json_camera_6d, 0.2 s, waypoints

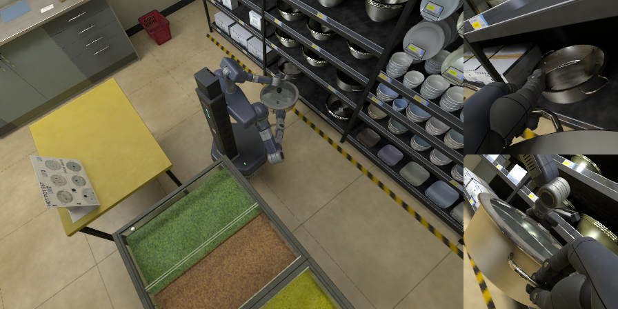R 400 -335 2104, 22 -13 97, -2 -99 -13, 0, tips 15 45 123, 24 49 125, 5 43 121, -10 43 56, -22 42 51. L 467 -679 2315, 39 24 89, -2 97 -26, 0, tips 58 -99 78, 23 -55 89, 5 -55 84, -12 -51 83, -29 -52 77. Base. Camera 2163, -13 -46 -88
{"right": {"position": [0.400, -0.335, 2.104], "rotation": [-0.976, -0.011, 0.218, -0.017, -0.992, -0.127], "gripper": 0.000, "thumb": [0.015, 0.045, 0.123], "index": [0.024, 0.049, 0.125], "middle": [0.005, 0.043, 0.121], "ring": [-0.010, 0.043, 0.056], "little": [-0.022, 0.042, 0.051]}, "left": {"position": [0.467, -0.679, 2.315], "rotation": [0.921, -0.081, -0.381, -0.021, 0.966, -0.257], "gripper": 0.000, "thumb": [0.058, -0.099, 0.078], "index": [0.023, -0.055, 0.089], "middle": [0.005, -0.055, 0.084], "ring": [-0.012, -0.051, 0.083], "little": [-0.029, -0.052, 0.077]}, "base": [0.000, 0.000, 0.000]}

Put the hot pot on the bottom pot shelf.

{"right": {"position": [0.401, -0.327, 2.119], "rotation": [-0.976, -0.009, 0.219, -0.018, -0.992, -0.124], "gripper": 0.000, "thumb": [0.019, 0.081, 0.101], "index": [0.017, 0.028, 0.114], "middle": [0.005, 0.032, 0.114], "ring": [-0.010, 0.043, 0.056], "little": [-0.021, 0.041, 0.051]}, "left": {"position": [0.469, -0.671, 2.328], "rotation": [0.924, -0.079, -0.373, -0.018, 0.968, -0.249], "gripper": 0.000, "thumb": [0.058, -0.099, 0.078], "index": [0.023, -0.055, 0.088], "middle": [0.005, -0.054, 0.085], "ring": [-0.012, -0.051, 0.083], "little": [-0.029, -0.051, 0.076]}, "base": [0.000, 0.000, 0.000]}
